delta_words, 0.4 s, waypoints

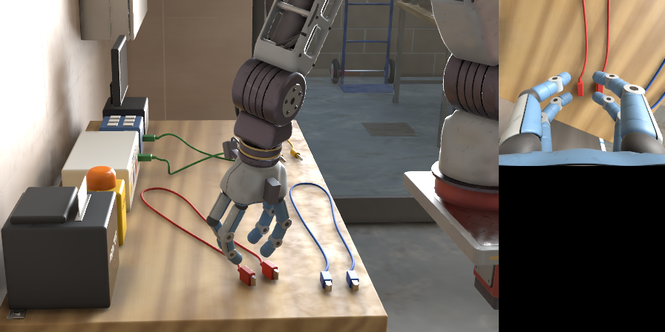R 1 481 1037, -11 98 17, 85 1 52, 32, tips 19 -24 147, 18 24 147, -18 25 147, -18 -24 147. Base. Camera 536, 0 32 95, 100 -1 0

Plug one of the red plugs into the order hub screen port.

R down 1 tipaway 0 close 3t500502500i500498500m500498500r500502500 B500500500
